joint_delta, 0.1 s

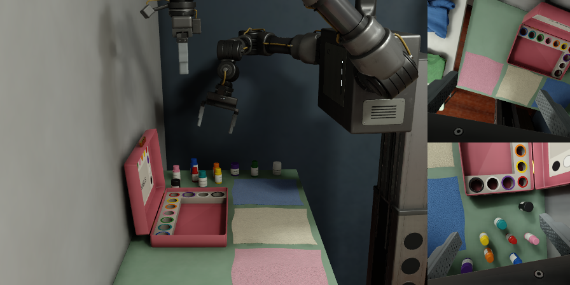R joints 93 54 -93 125 -71 -10 66, 487 -272 257, 27 21 -94, 96 3 28, 110. L joints 139 7 -142 64 -80 61 129, 587 236 557, 0 0 -100, 0 -100 0, 110. Torso joints 878. Camera 575 1427 723, -5 -95 -30, -100 6 -2

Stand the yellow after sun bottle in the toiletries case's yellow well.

R465516498499510457659500 L500500501501500500501500
